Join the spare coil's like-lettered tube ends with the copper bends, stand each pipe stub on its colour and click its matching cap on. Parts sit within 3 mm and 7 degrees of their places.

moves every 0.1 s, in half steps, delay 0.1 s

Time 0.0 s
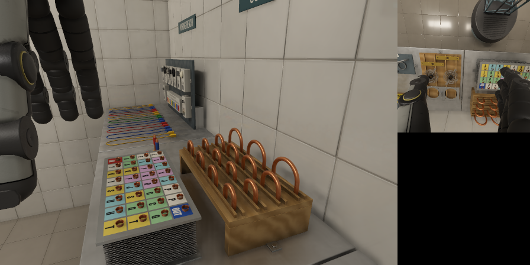C518 R464515300500600501467499594152t500408676i530590678m500590678r470590678e423337307

hold
Ri500503499r500503499
Ri500513494r500513494
Ri500520490r500520490
Ri500528483r500528483
Ri500522485r500522485
Ri500512491r500512491
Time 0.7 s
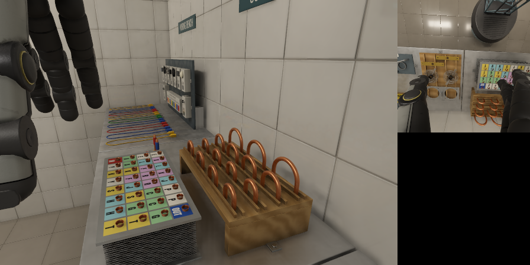C518 R464515300500600501467499594152t500407676i530615665m500590678r470615665e423337307

Ri500506494r500506494
hold
hold
R503502510500498500500t500504500m500497500
R508504526500496500500t500507500m500493500
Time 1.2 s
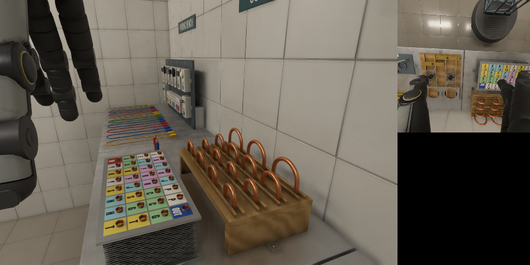C518 R464515300500600501467499594152t500407676i530619662m500590678r470619662e423337307

R515510543500492500500t500510500m500490500
R518514557500488500500t500511500m500490500
R520516565500484500500t500510499m500490499
R522518569500482500500t500508499m500490499
R523520571500478500500t500506499m500489499
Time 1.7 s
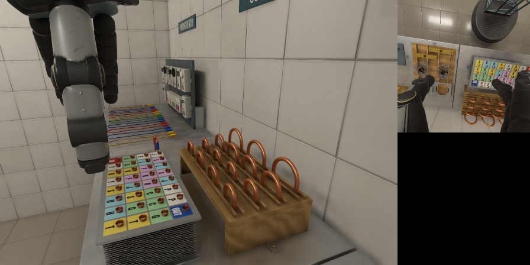C518 R469518313500600501457499590129t500422676i530619662m500575678r470619662e429339314

R522520569500474500500t500506500m500489500
R522518569500470500500t500507500m500489500
R520518567500470500500t500508500m500489500
R520518567500470500500t500508500m500489500
R522518567500472500500t500509500m500489500
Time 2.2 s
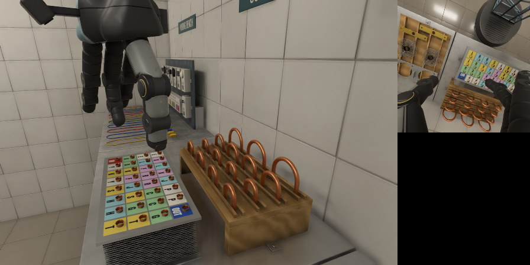C518 R474523332499600500435499576103t500431676i530619662m500558678r470619662e437343326

R522520567500472500500t500509500m500488500
R520520569500470498500t500509500m500488500
R522518569500470498500t500509500m500488500
R520518569500470500500t500509500m500488500
R520520567500472500500t500509500m500488500
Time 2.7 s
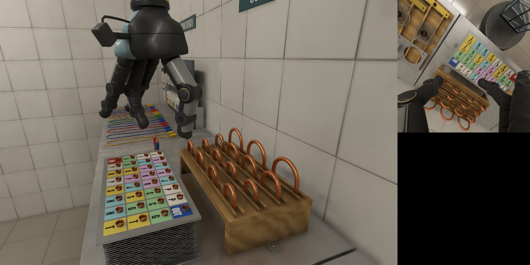C518 R480528350500600500417500555074t500443676i530619662m500541678r470619662e444349337

R522520565500472500500t500509500m500488500
R522520567500470500500t500510500m500489500e519522541
R522520567500470500500t500511500m500489500e519524543
R520518569502472498500t500512500m500496500
R520520569502472498500t500512500m500495500
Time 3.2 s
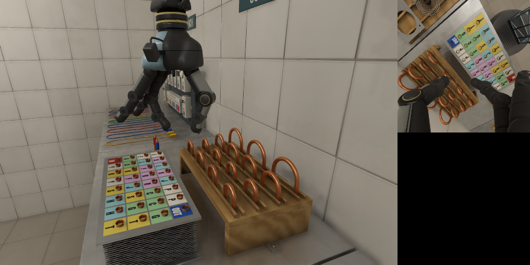C518 R486534368499600500405499530044t500456676i530619662m500524678r470619662e450355348

R520520567500470500500t500512500
R522520567500470500500t500512500
R522520567500472500500t500512500
R522518567500472498500t500503499i500505496m500494499r500505496
R520520567500470498500t500508497i500502498m500484495r500502498
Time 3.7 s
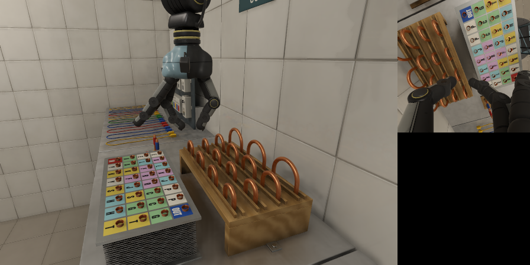C518 R492539386499600500400499504024t500473676i530619662m500521678r470619662e454363356

R520520567500470500500t500503500i500505495m500501501r500505495
R520522567500472500500t500504499i500504496m500499499r500504496
R524520569502476498500t500501501i500503497m500509502r500503497
R522520569500478498500m500505501
R520520567500480500500
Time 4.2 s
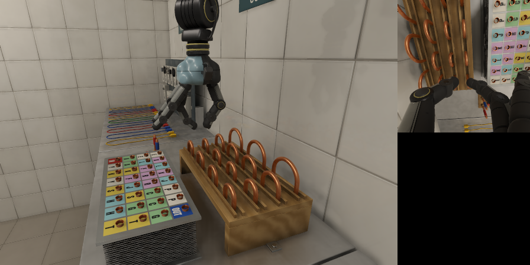C518 R498545404500600500402500478017t500477675i530618662m500517677r470618662e458373364

R518520559500484500500i500503497r500503497
R515520549502488500500
R512518535502492498500
R505520520
R505516510i500506495r500506495
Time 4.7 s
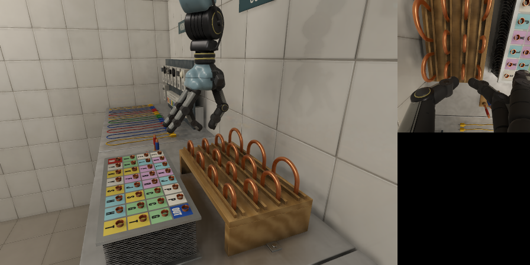C518 R502550418500600500406500466020t500477676i530615665m500520678r470615665e460383371

R500512502500500500500
R500510500
R500508500i500505496r500505496
R500508500i500505496r500505496
R500508500i500505496r500505496
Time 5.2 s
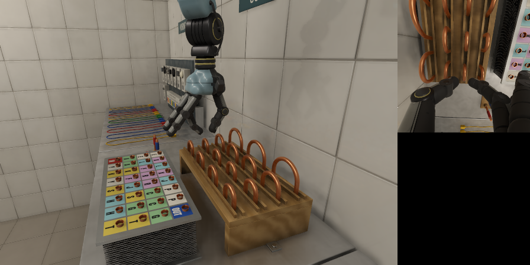C518 R502554419500600500406500466020t500477676i530619662m500520678r470619662e461386372

R500508498i500504496r500504496
R500508498i500503497r500503497
hold
R500502500
Rt500501500m500499500
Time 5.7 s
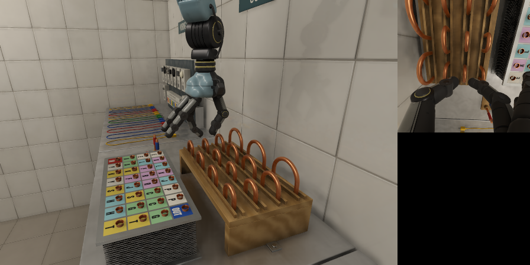C518 R502555418500600500406500466020t500477676i530624657m500520678r470624657e461387373

Rm500497499
Rt500507498i500495504m500489496r500495504
Rt500499500i500501500m500500501r500501500
Rt500505499i500498502m500494499r500498502
Rt500499501i500503498m500505502r500503498
Rm500503501
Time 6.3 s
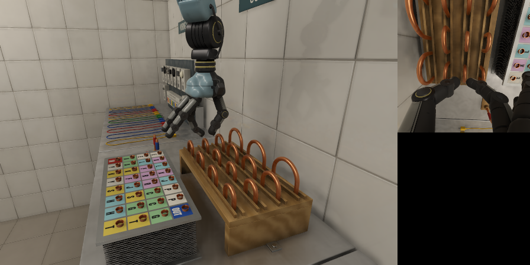C518 R502555418500600500406500466011t500480675i530623658m500514677r470623658e461387373

hold
hold
R498512498
R496524498
R496528498
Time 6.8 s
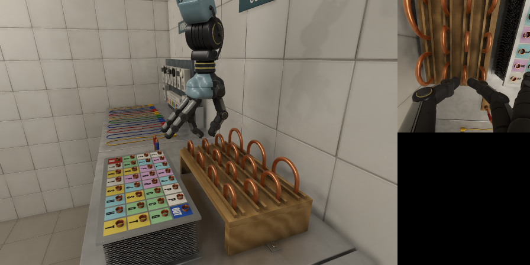C518 R502557418500600500406500466015t500480676i530625657m500518678r470625657e462388373

R500524500
R500516500
R500510500
R500506500
hold
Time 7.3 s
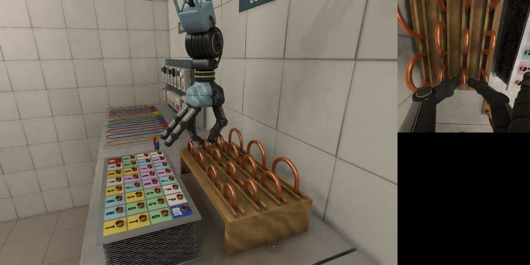C518 R501562418500600500406500466015t500480676i530625657m500518678r470625657e462393374

hold
Rt500501500m500499500
Rt500504500m500495500
hold
Rt500504500m500495500
Rt500504500m500495500
Rt500499500m500499500
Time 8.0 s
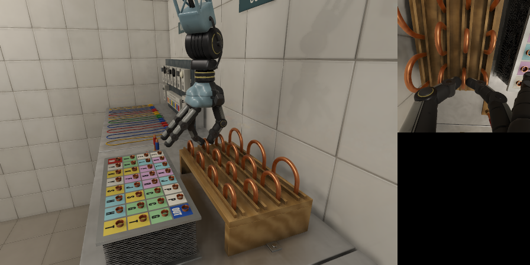C518 R501562418500600500406500466008t500483676i530625657m500514678r470625657e462393374

R500496500t500501499i500498502m500497498r500498502
R498478500i500497503m500497498r500497503
R496458500500504500500t500503499i500496504m500496499r500496504
R486452497500518500500
R475456492500530500500i500497502r500497502
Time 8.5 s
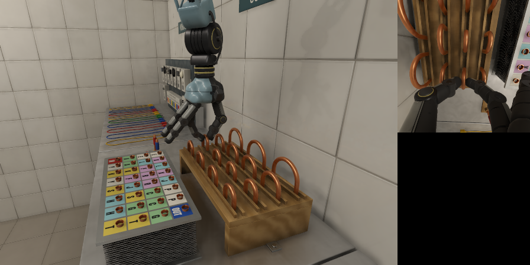C518 R501558418500600500406500467006t500483675i530623659m500513678r470623659e462389373

R471470492500536500500
R471480492500538500500
R471488492500538500500
R469492490500538500500
R467494490500538500500
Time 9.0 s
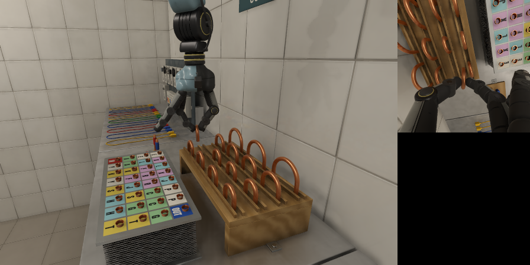C518 R493550416501600500400501503006t500484676i530614666m500513678r470614666e457376380

R467496492500536500500
R469496490500536500500
R467500490498536502500
R469500490498538500500
R469500492500538500500
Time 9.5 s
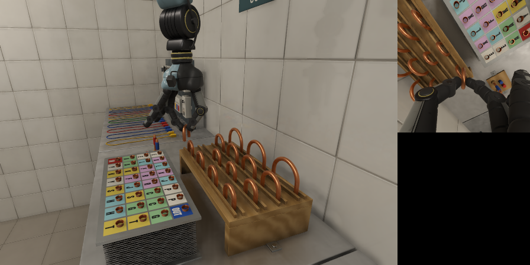C518 R485549413501600500406501534006t500484676i530614666m500513678r470614666e454372386

R467500492500536500500
R467502490500536500500
R467504490500538500500
R467502492500538500500
R467502490498538500500
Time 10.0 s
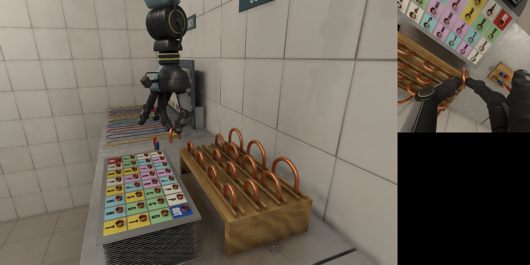C518 R477550411501600500424501564006t500484676i530614666m500513678r470614666e451369394

R469502490500536500500
R469502490500536500500
R467502490500536500500
R461504488498536500500
R457506489498532500500
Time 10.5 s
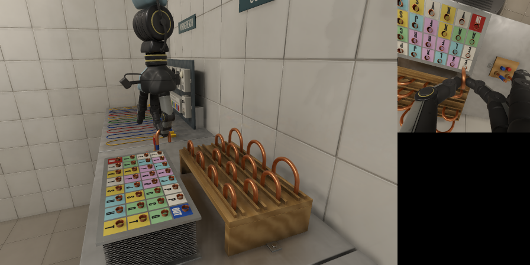C518 R468551408501600499451501587006t500484676i530614666m500513678r470614666e449367400

R467514492500520500500
R480520493500510500500
R492514495
hold
hold
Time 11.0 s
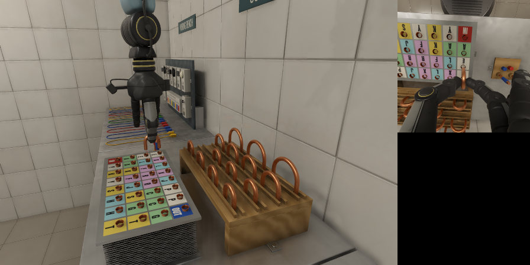C518 R461554406501600498466502594006t500484676i530614666m500513678r470614666e448369404

R500508496506500504500
R501514492510502503500
R503514490508502503500
R502512498504500502500
R500512502
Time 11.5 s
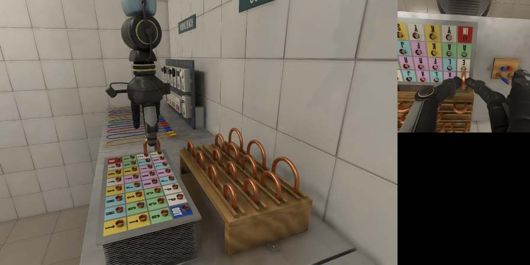C518 R461556405499600503467497594006t500484676i530614666m500513678r470614666e452371395

R500514502
R500514498
R500512498
R500508500
hold
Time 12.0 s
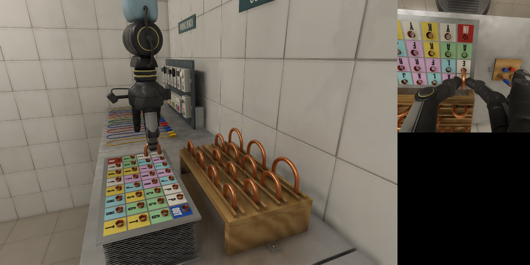C518 R461560405498600503467496594006t500484676i530614666m500513678r470614666e453375395

R500500500
hold
hold
Rt500501500i500503498m500498499r500503498
Rt500499500i500501500m500499500r500501500
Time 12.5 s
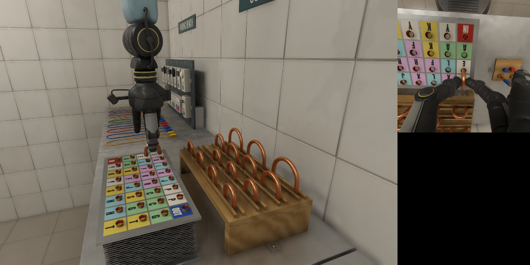C518 R461560405499600503467496594006t500484675i530614666m500513678r470614666e453375395

Rm500501500
Rt500499500
Rt500499500m500502500
Rt500498500
Rt500496500m500504500
Rt500497500i500504498m500504500r500504498
